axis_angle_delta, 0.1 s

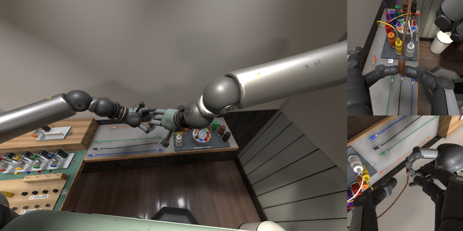R 451 83 1121, 43 52 -74, 2 81 58, 30, tips 0 -24 145, 23 41 146, 0 23 147, -23 41 147. L 501 134 1055, 21 -75 -63, -97 -22 -6, 5, tips 0 6 129, 23 -79 145, 0 -17 130, -23 -89 140. Base. Camera 134 11 1513, 69 6 -72, 8 -100 0

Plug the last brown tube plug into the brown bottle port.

right position: 2.6 1.5 -1.5; rotation: 0.60 0.26 -0.75 1.8; gripper: 3.0; thumb: 0.0 0.0 0.0; index: 0.0 0.1 0.1; middle: 0.0 0.0 -0.1; ring: 0.0 0.0 0.0
left position: 0.1 -0.2 0.0; rotation: 0.97 0.20 -0.11 0.1; gripper: 0.0; thumb: 0.0 -1.6 -1.3; index: 0.0 0.0 0.0; middle: 0.0 2.7 -1.8; ring: 0.0 0.0 0.0
base: 0.0 0.0 0.0
